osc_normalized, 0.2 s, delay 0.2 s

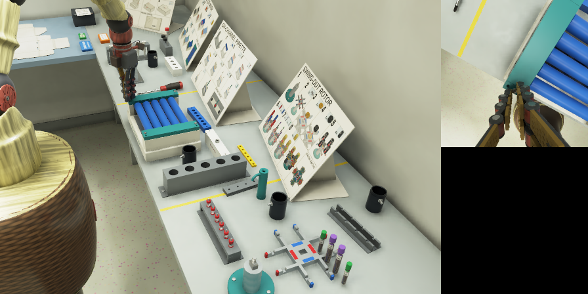R 398 537 127, -1 0 -100, 55 -84 0, 8. Base. Camera 205 -851 886, 31 75 -59, 93 -36 3

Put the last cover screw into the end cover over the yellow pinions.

[-0.001, -0.001, 0.015, 0.000, 0.000, 0.000, 0.92, 0.000, 0.000, 0.000]
